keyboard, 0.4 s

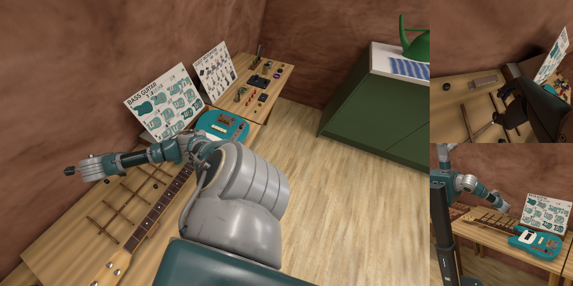R -404 649 340, 1 100 0, -12 0 99, 33, tips 15 23 124, 24 71 125, 7 71 125, -10 40 66, -22 39 59. Base. Head -74 53. Camera 770, 0 80 60, 100 0 0

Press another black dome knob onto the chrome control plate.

> a102 f3 s9 q17
